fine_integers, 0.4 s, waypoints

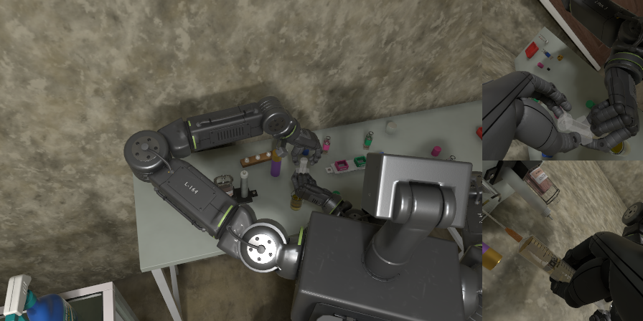R 401 170 1044, 90 42 12, -43 90 10, 0, tips 13 36 102, 19 42 103, 4 40 101, -9 36 47, -18 35 43. L 385 166 1109, 0 0 -100, -43 90 0, 27, tips 13 -20 105, 20 -59 105, 6 -60 105, -8 -34 55, -18 -33 50. Base. Camera -278 166 1902, 61 16 -78, 25 -97 0
40060,17024,104367,-2421,14439,4383,0,1340,3579,10208,1932,4215,10330,447,3984,10094,-895,3620,4713,-1833,3470,4286,38531,16592,110911,-6868,30648,-55,2714,1269,-1981,10455,1983,-5946,10548,555,-5963,10497,-806,-3367,5517,-1792,-3295,4966,0,0,0

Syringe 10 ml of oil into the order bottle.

40054,17030,104372,-2420,14440,4382,0,1697,6508,8564,1329,1922,8899,398,2981,9392,-908,3636,4690,-1797,3471,4286,38456,16581,110966,-6869,30657,-83,1371,1276,-2616,10456,1986,-4988,10556,555,-5189,10502,-789,-3373,5534,-1778,-3295,4970,0,-2,1
